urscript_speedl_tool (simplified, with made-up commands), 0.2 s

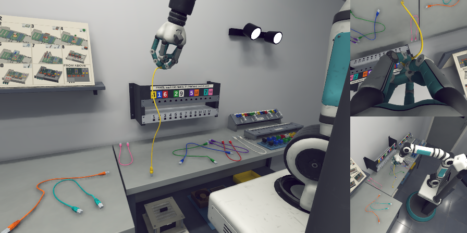R -44 7 696, -30 92 25, -71 -39 59, 6, tips 0 -4 140, -14 4 115, 6 10 140, -7 16 141, 21 8 90. Base. Camera 1308, 0 27 96, 100 -2 0

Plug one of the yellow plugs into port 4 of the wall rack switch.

speedl(in_tool([0.016, -0.025, 0.047, 0.03, 0.00, -0.12]), a=5)
rq_move(255)
set_thumb([0.000, 0.000, 0.000])
set_index([0.000, 0.000, 0.000])
set_middle([0.000, 0.000, 0.000])
set_ring([0.000, 0.000, 0.000])
set_little([0.000, 0.000, 0.000])
set_base([0.000, 0.000, 0.00])
